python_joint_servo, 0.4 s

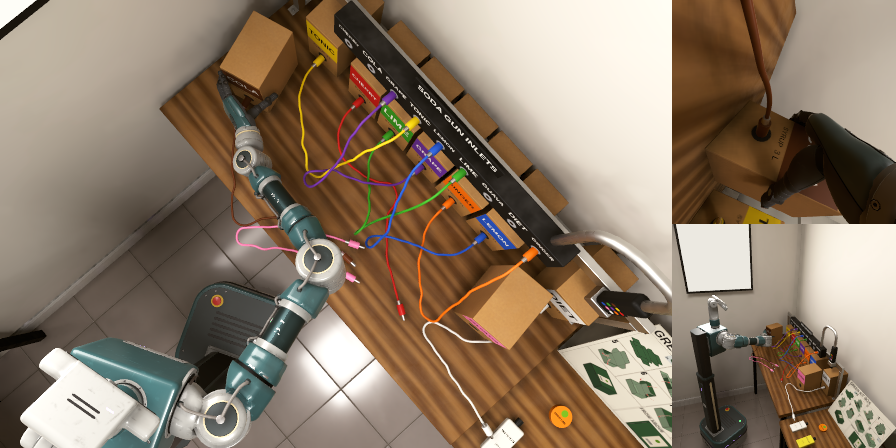R joints 75 16 -105 70 -25 -27 34, 755 76 96, 95 -12 -27, 12 99 -1, 96, tips 14 -11 123, 21 120 116, 4 116 120, -13 120 113, -28 119 91. Torso joints 730. Base. Camera 392 -262 1338, 8 2 -100, 33 -94 1
arm.servo_j([1.313, 0.282, -1.831, 1.220, -0.431, -0.467, 0.601])
arm.gripper.move(0.096)
arm.move_thumb(0.014, -0.011, 0.123)
arm.move_index(0.021, 0.120, 0.116)
arm.move_middle(0.004, 0.116, 0.120)
arm.move_ring(-0.013, 0.120, 0.113)
arm.move_little(-0.028, 0.119, 0.091)
torso.move(0.730)
base.move(0.000, 0.000, 0.000)

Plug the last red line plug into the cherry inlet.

arm.servo_j([1.310, 0.278, -1.832, 1.238, -0.412, -0.503, 0.594])
arm.gripper.move(0.092)
arm.move_thumb(0.014, 0.012, 0.127)
arm.move_index(0.021, 0.108, 0.120)
arm.move_middle(0.004, 0.104, 0.123)
arm.move_ring(-0.012, 0.117, 0.114)
arm.move_little(-0.028, 0.115, 0.093)
